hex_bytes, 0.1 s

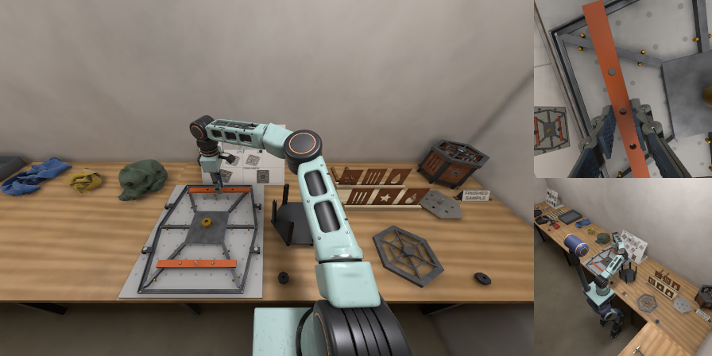R -209 566 544, 1 100 -2, 2 -2 -100, 24. Base. Camera 1512, 0 69 73, 100 0 0

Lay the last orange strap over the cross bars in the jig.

79A8118377F87FF80EFFF800800800
